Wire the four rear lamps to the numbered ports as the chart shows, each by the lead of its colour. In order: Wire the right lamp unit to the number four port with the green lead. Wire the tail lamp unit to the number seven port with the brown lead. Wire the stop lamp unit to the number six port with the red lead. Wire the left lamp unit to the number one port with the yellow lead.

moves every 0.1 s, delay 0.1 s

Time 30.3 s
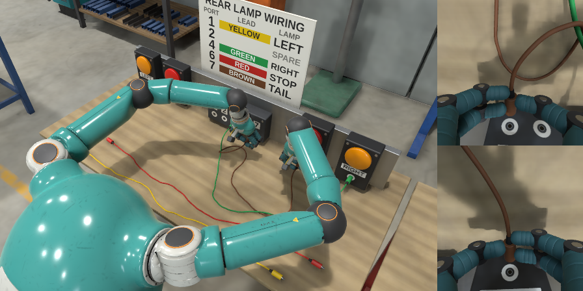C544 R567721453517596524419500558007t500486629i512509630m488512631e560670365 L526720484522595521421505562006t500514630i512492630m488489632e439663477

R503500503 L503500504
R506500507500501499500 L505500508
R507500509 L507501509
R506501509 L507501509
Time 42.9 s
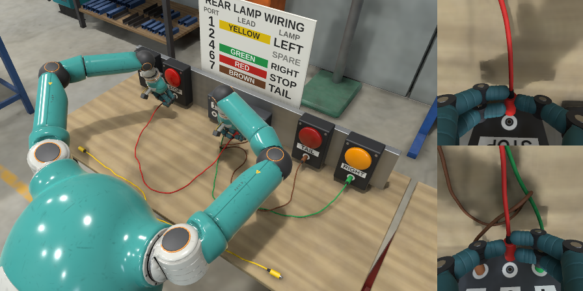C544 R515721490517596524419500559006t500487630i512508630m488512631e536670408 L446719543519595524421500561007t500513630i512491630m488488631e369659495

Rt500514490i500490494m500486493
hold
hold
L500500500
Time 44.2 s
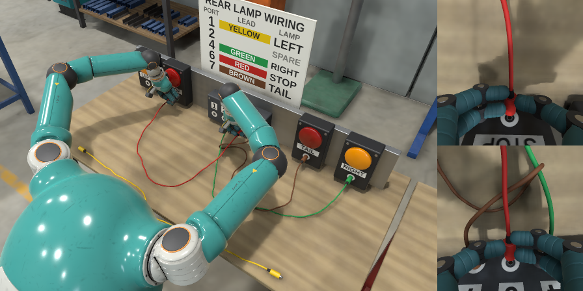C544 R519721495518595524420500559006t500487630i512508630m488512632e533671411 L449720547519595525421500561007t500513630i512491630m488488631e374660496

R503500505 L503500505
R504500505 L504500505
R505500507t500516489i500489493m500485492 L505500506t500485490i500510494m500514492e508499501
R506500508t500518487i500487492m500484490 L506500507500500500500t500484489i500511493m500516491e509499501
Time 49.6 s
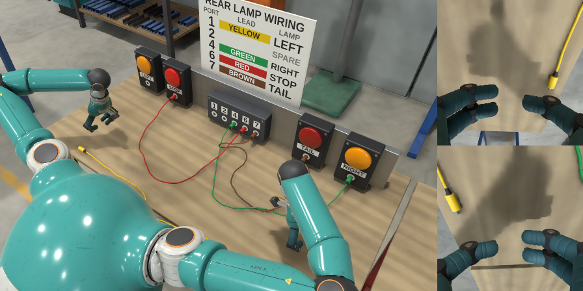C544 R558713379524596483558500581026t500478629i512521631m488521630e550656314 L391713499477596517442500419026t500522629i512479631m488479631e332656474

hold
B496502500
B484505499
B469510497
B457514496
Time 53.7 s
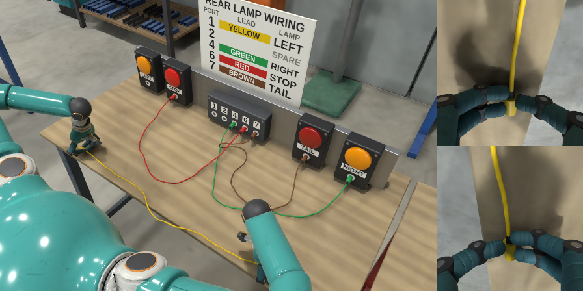C544 R537730365524596486552500586007t500486630i512508630m488512631e532658301 L376730484477596517441500419007t500514630i512492630m488489631e317658465

R497487502 L503487498
R497486503 L503486498
R498487502 L503487498
R498489501 L502489499
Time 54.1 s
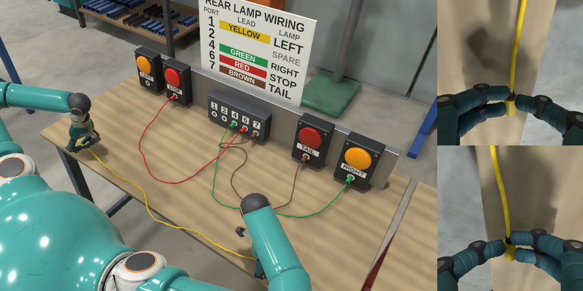C544 R536724366524596486552500586007t500486630i512508630m488512631e531657301 L377724483477596517441500419006t500514630i512492630m488489631e317657465

L501494499
R500498500
R500500500 L500500500
hold
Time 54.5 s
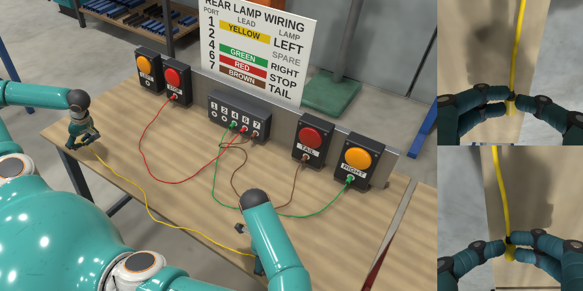C544 R535722366524596486552500586007t500486630i512508630m488512631e531657301 L377722483477596516441500419007t500514630i512492630m488489632e317657465

B501500500
B510500500
B525499499
B539499499
B546499499
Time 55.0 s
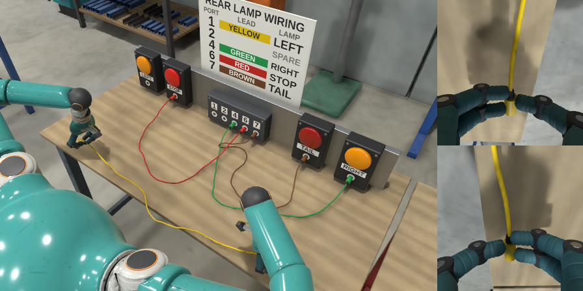C544 R539722370525596486552499586007t500486630i512508630m488512631e537657308 L381722487477596517441500419007t500514630i512492630m488489632e323657472

B545499499
B533499499
B516499500
hold
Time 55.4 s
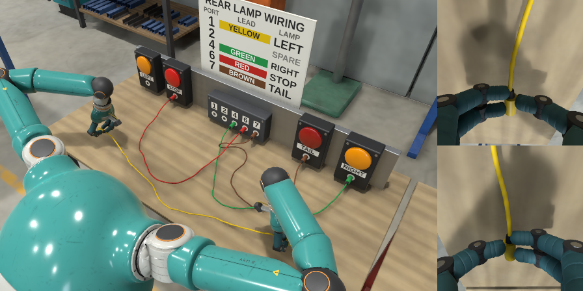C544 R550722385524596485552500585007t500486630i512508630m488512631e546657319 L393723502476596516441499419007t500514630i512492630m488489632e333657484

hold
hold
hold
hold
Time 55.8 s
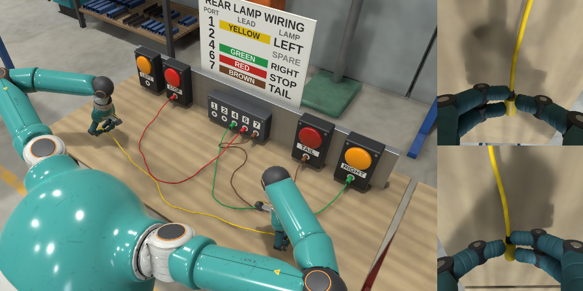C544 R550722384524596485552500585007t500486630i512508630m488512631e546657319 L392722501477596517441500419006t500514630i512492630m488489632e332657483

hold
hold
R497495506500498500500 L501497503500502500500
R493489513500496500500 L502494507500505500500
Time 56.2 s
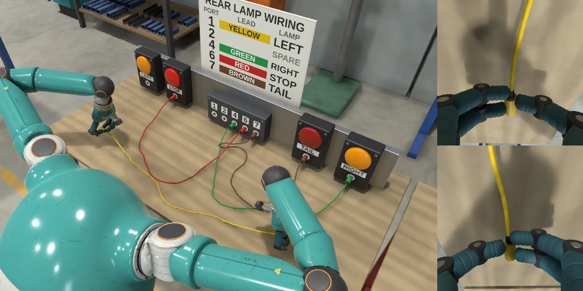C544 R550722384524596485552500586007t500486630i512508630m488512631e546657320 L392722501477596517441500419006t500514630i512492630m488489632e332657483

R488482521501493500500 L503491511500509500500
R483479528501490500500 L504488514500511500500
R479483537501487500500 L505485517500514500500
R476489543501485500500 L506485520500516500500
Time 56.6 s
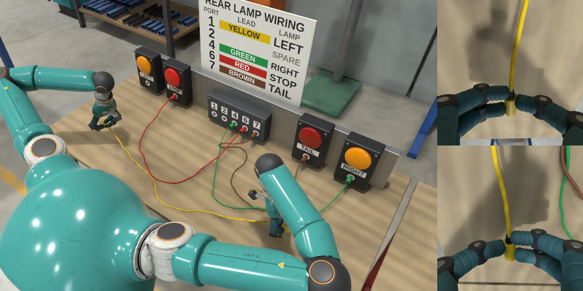C544 R544714394526596490541499591006t500486630i512508630m488512631e551660331 L394717506479596520430500428006t500514630i512492630m488489632e332656483

R474494545501484500500 L506487522501518500500
R473498546501484500500e508507553 L506490523501519500500
R473500546501483500500 L506493523500519500500
R473500546502483500500 L506496524500519500500
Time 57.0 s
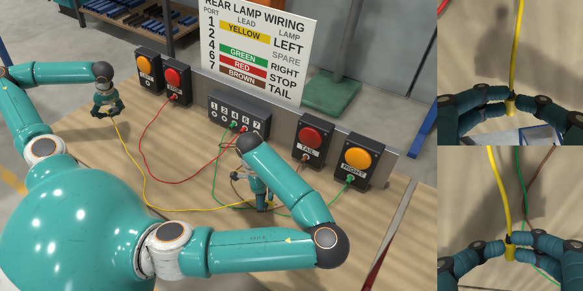C544 R533712414527596497518498598006t500486630i512508630m488512631e555663355 L396712516485596525414500450006t500514630i512492630m488489632e333656483

R473501546502484501500 L506498524500519499500
R473501546502484500500 L506499523501519499500
R474500545502484500500e489501545 L506500523501519500500
R474500545502483500500e486491540 L506500523501519500500
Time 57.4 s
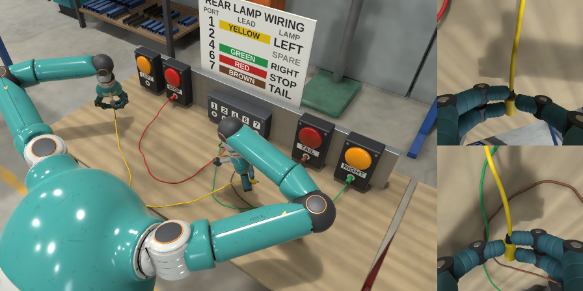C544 R522712432527596505496496600006t500486630i512508630m488512631e553666371 L399711525492596528404500473006t500514630i512492630m488489632e333656484

R474500546502483500500t500515490i500489493m500486492e484491538 L506500524500519500500
R474499546502484500500t500517489i500488493m500485492 L506500524500518500500
R474500546501484500500t500518487i500487491m500483490 L506501523500519500500
R474500546502483500500t500519486i500486491 L506501523501519499500
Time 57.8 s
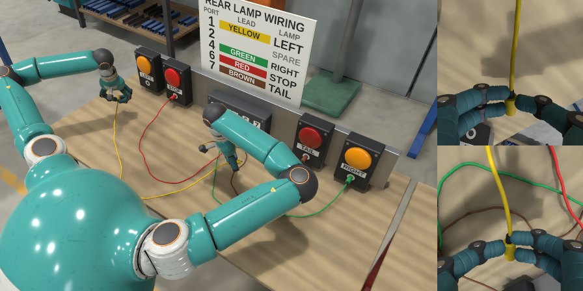C544 R511712452525596513472494596006t500486630i512508630m488512632e546664389 L402711536500595530400500500006t500514630i512492630m488489632e335656485

R474500546502483500500 L506500524501519499500
R474500546502484500500 L506500524501519500500
R474500546502484500500 L507500524500519500500
R474500546502483500500 L507501524500519500500
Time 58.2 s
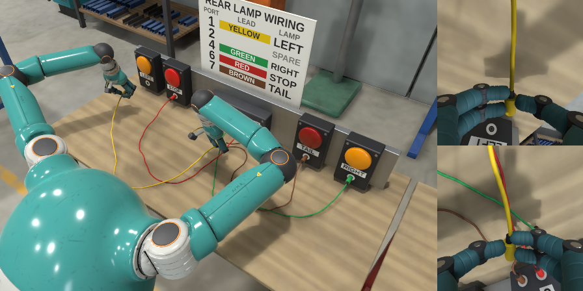C544 R498712475520596520447493585006t500487630i512508630m488512632e533666408 L405711547510595529405500532006t500514630i512492630m488489632e339658488

R474500546503483500500e471499527 L507503525501519500500
R474500546503484500500e469503526 L508505525501518500500e515501509
R477501545502485500500e468508524 L509508523500514500500
R482506544502486500500e467508523 L511510522501510499500
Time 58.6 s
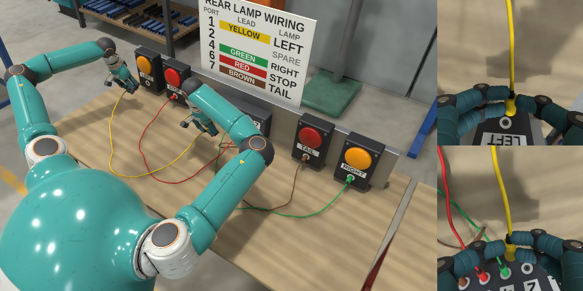C544 R487712495514595526428491569006t500487630i512508630m488512632e519668420 L408713558517595526417500556006t500514630i512492630m488489632e345658492

R494513537502491500500 L510515518501505500500
R504517528501495500500 L508514513
R509517519501498500500 L507511509500500500500
R508514512 L505508506
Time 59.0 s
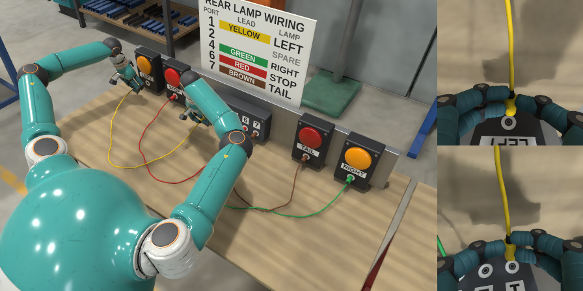C544 R485718509510595528420491560006t500487630i512508630m488512632e510672425 L413718565519595525421500561006t500514630i512492630m488489632e352661496

R505508506t500518487i500487492 L503505503
Rt500514490i500490494m500486492
Rt500514491m500486493
hold
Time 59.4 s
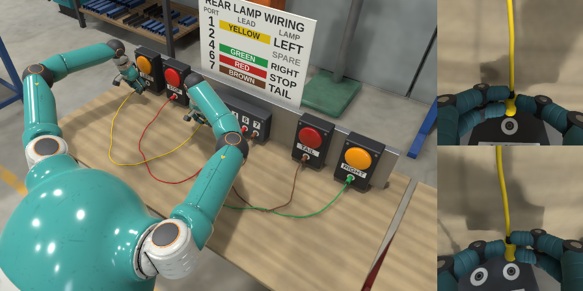C544 R486721512510595529420490560006t500487630i512508630m488512632e509673426 L414720566519595525421500561006t500514630i512492630m488489632e353662497

R501500500 L500500501
R503500504 L502500504
R506499507499500499500 L505500507
R506499508 L507500508
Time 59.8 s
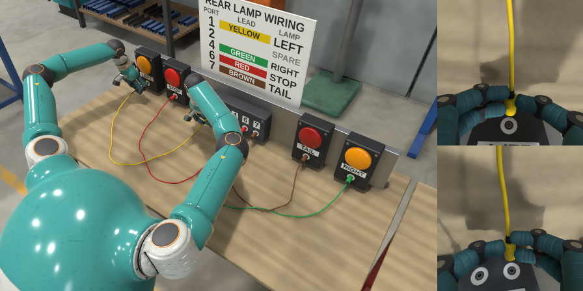C544 R487721512510595529420490560006t500486630i512508630m488512632e509673426 L414720567519595525421500561006t500514630i512492630m488489632e353662497

R506500508500501499500 L506500508
R505500507500501499500 L505500506
R505500506 L504500505
R504500505 L503500505
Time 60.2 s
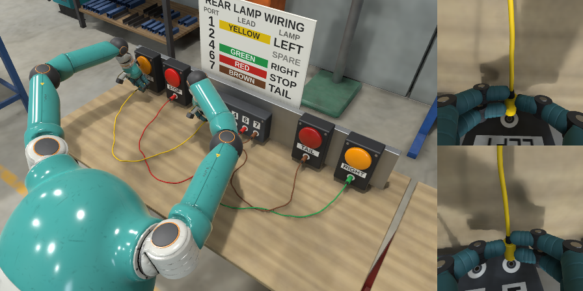C544 R490721515511595528421492560006t500486630i512508630m488512632e505673428 L417720570519595525421500561006t500514630i512492630m488489632e358663499

R503500505 L504500505
R504500505 L504500505
R504500505 L503500505
R505500506t500515490i500489494m500486492 L504500506t500484490i500510494m500515492
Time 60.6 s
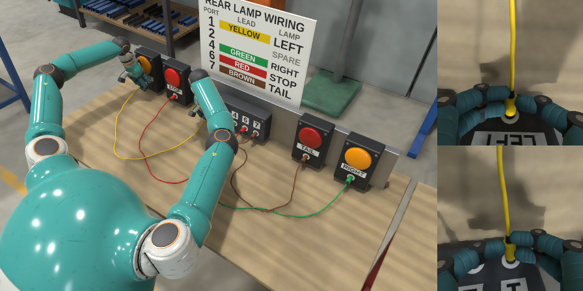C544 R491721517511595528421492560006t500486630i512508630m488512632e502673429 L418720572519595524421500561006t500514630i512492630m488488632e360664499

R506500507t500517488i500488492m500484490 L506500508t500483488i500512493m500516490
R508500509t500519487i500486492m500483490 L507500509t500481487i500513492m500518489
R509500510t500519486i500486491m500482489 L508501510
R508500509 L507501510
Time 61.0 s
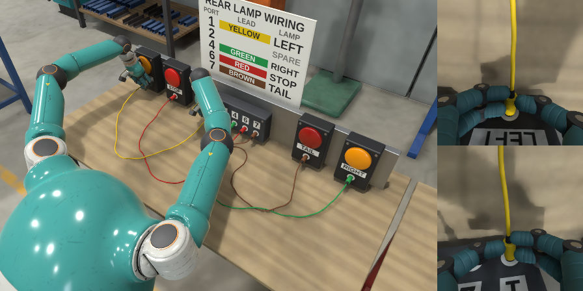C544 R492721518511595527421492560006t500486630i512508630m488511632e499673430 L418720573519595524421500561006t500513630i512492630m488488632e363665500

R506500507501500499500
R505500505 L504500505
R503500502 L502500502
R502500500 L501500501
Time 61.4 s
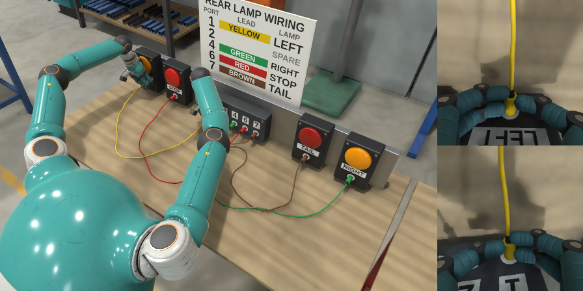C544 R492721519512595528420492560006t500486630i512508630m488511632e497673430 L419720574518595524421500561006t500513630i512492630m488488632e364665500

R501500498 L500500499
hold
R500500499
hold
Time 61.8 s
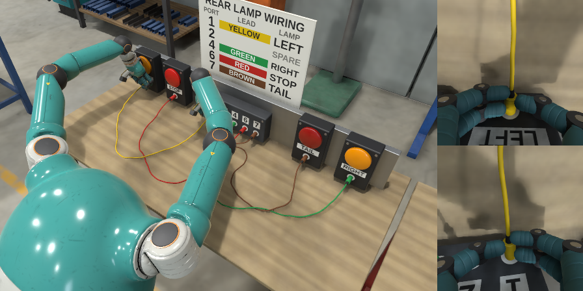C544 R492721519512595528420492560006t500486630i512508630m488512632e500673429 L419720574519595525421500561006t500513630i512492630m488488632e362664500

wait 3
L500500499
hold
hold
R501500500t500518487i500488492m500484490 Lt500483488i500511493m500516490
Rt500509493i500496496m500493494 L500501500t500491494i500503497m500508495
Rt500498498i500506500m500503498 Lt500502498i500494500m500497498
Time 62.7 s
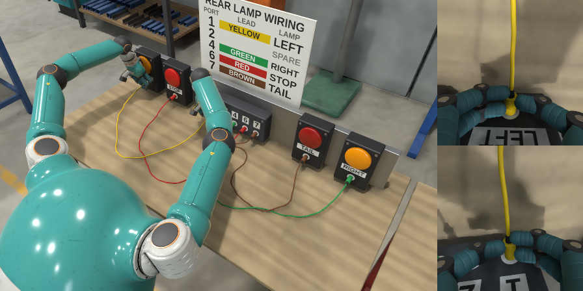C544 R492721519512595528420492560006t500486630i512508630m488512632e500673430 L419720574519595525421500561006t500513630i512492630m488488632e362665500

Rt500494499i500510500m500506498 L500500499t500506500i500490501m500494499
Rt500493500i500511501m500507499 Lt500507500i500490501m500493499
Rm500505500
R499499500t500498500i500503500 Lt500502500i500498500m500498500
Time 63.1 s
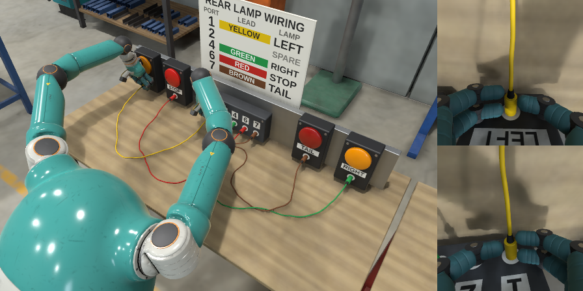C544 R492721519512595528421492560019t500481629i512517630m488517630e500673429 L419720573519595525421500561019t500519630i512483631m488483630e362665500

R499499499 L499498499
R495498494t500501500i500499500 L496497495t500499500e493495497
R492497488 L491496489e486491495
R488489483 L488489484
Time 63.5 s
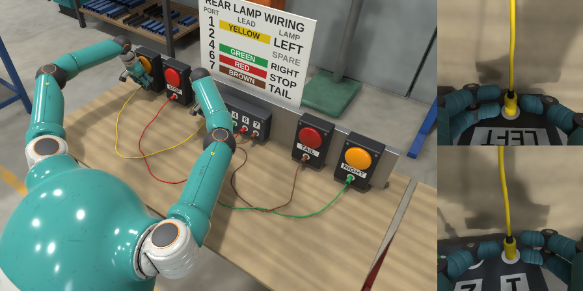C544 R491720517512595528420492560021t500480629i512519630m488519630e503672428 L418719572519595525421500561021t500520629i512481631m488482630e359663499

R485481480500500501500t500496500i500504500m500504500 L485481480t500504500i500496500m500496500
R483473478t500487501i500513500m500513500e515483492 L483472478t500513501i500488500m500487500
R482467476t500483506i500518508m500518508 L482467476t500517505i500482507m500482507
R479468473t500484508i500515507m500514507 L481467474t500516508
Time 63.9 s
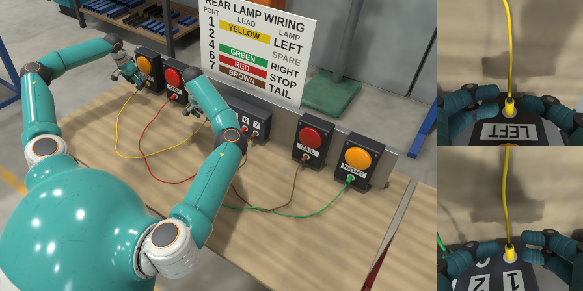C544 R485711509512595529420492560034t500474630i512525631m488525631e510666425 L411710563519595525421500561034t500526630i512475631m488475631e348658493

R478472471i500510506m500509506 L479471472i500490507m500490507
R480477473i500504502 L480476474i500496503
R483481477m500502501 L483481477i500498501
R487487483 L487486483
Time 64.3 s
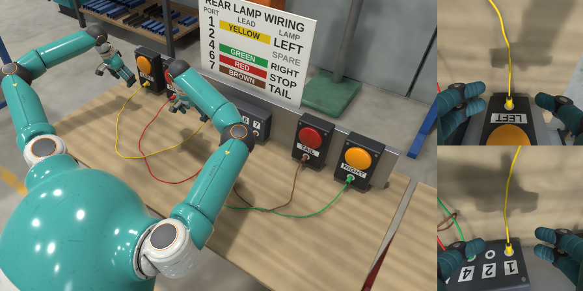C544 R477700498512595529420492560059t500461637i512538638m488537638e513661422 L404699553519595525421500561059t500539637i512462639m488462638e339656488

R491491489 L491491489
R496495494 L496495494
R499499498
hold
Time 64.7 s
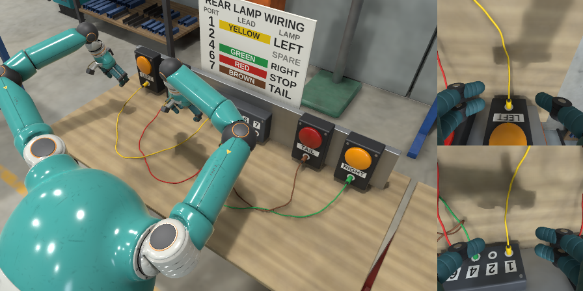C544 R473696493512595529420492560060t500461638i512538638m488537638e514659421 L399695547519595525421500561060t500539638i512462639m488462639e334655484

hold
R500500500499500500500
hold
L500501501
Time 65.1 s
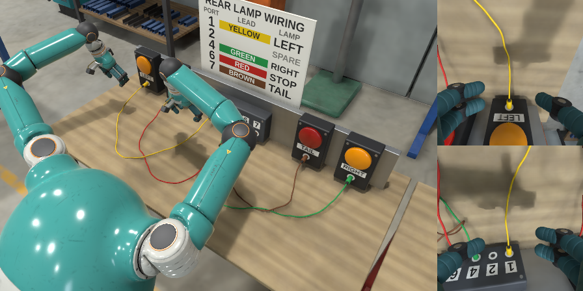C544 R473696492512595528420492560060t500461638i512538638m488537638e513659422 L399695547519595525421500561060t500539638i512462639m488462639e334655484

hold
hold
hold
hold
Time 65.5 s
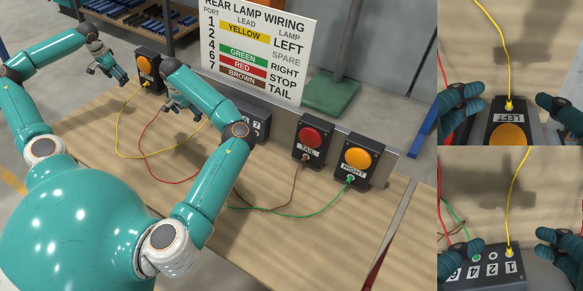C544 R473696492512595528420492560060t500461638i512538638m488537638e513659422 L399695547519595525421500561060t500539638i512462639m488462639e334655484

hold
hold
hold
hold
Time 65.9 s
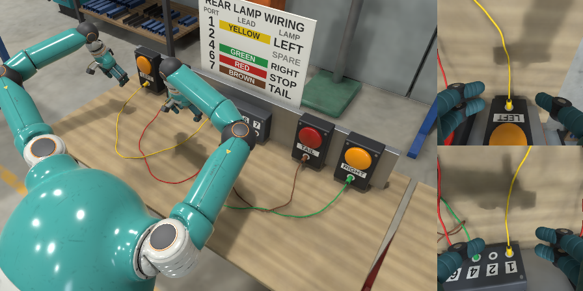C544 R473696492512595528420492560060t500461638i512538638m488537638e513659422 L399695547519595525421500561060t500539638i512462639m488462639e334655484

hold
hold
hold
hold
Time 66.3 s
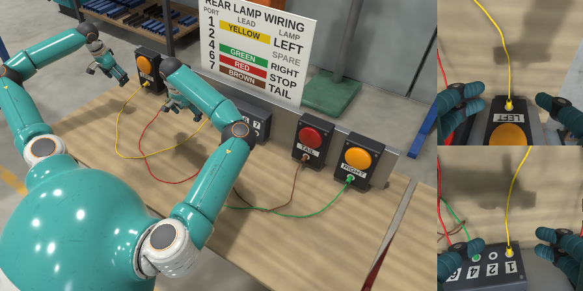C544 R473696492512595528420492560060t500461638i512538638m488537638e513659422 L399695547519595525421500561060t500539638i512462639m488462639e334655484

done
